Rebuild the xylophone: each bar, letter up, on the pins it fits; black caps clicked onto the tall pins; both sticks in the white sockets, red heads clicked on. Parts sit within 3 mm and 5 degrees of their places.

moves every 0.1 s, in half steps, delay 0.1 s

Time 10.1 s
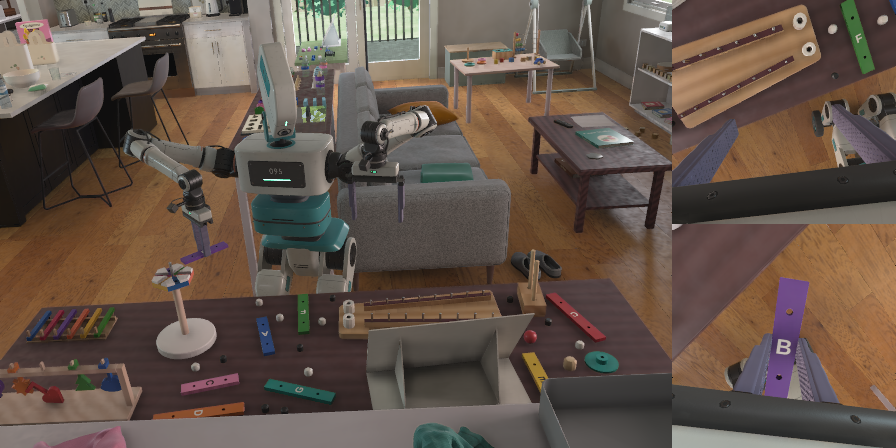C526 R370741696500600501436500577032e315655744 L517696650500600500403500524128e557642713

R503500499 B500500541
B500500547
B500500553
R500500500498500499500 B500500559
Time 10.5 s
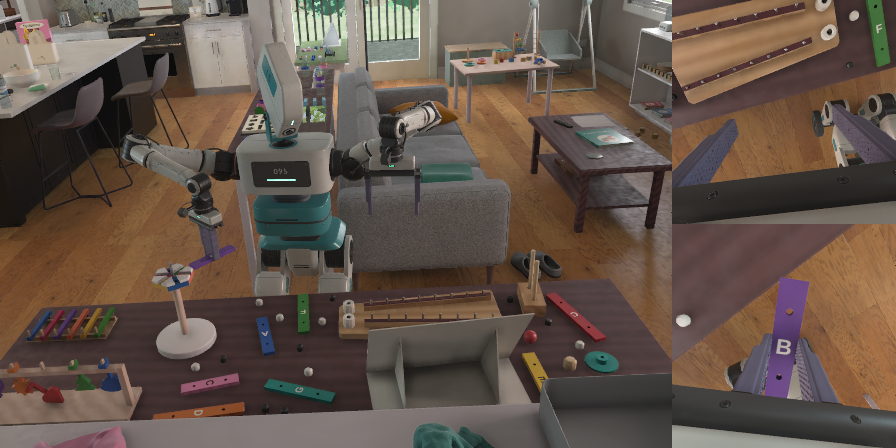C526 R379741687500600501427499569032e319655728 L531696660500600500401500512128e563642727

L502500501 B500500564
B500500568
B500500572
B500500575
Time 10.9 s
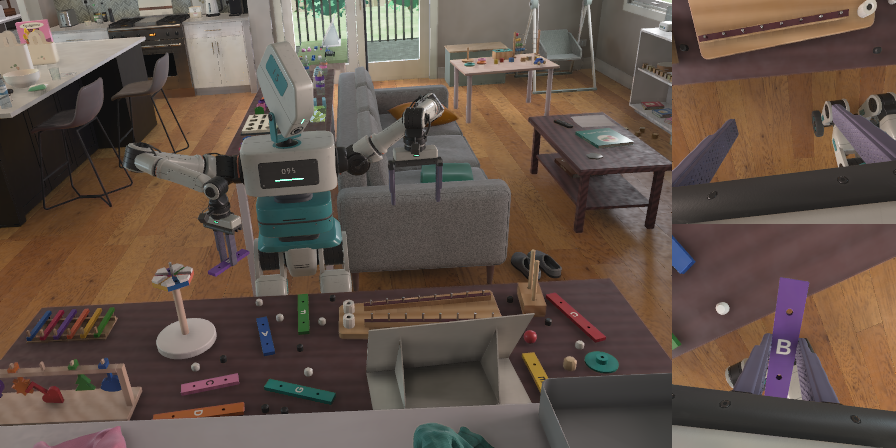C526 R396741676500600500415500553032e329655705 L550696680500600500400500493128e568642751

B500500578
B500500580
B500500581
L499500502 B500500581
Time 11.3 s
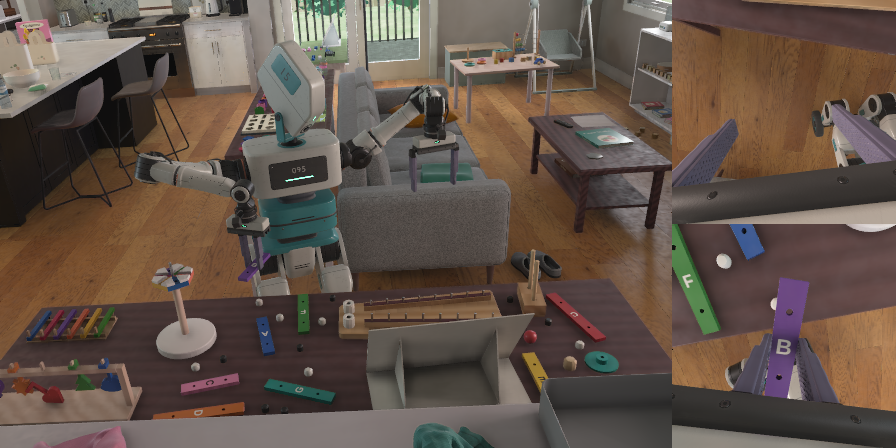C526 R419741667500600500405500531032e347655679 L568696708500600500405500469128e568642782

B500500581
B500500580
B500500577
B500500575
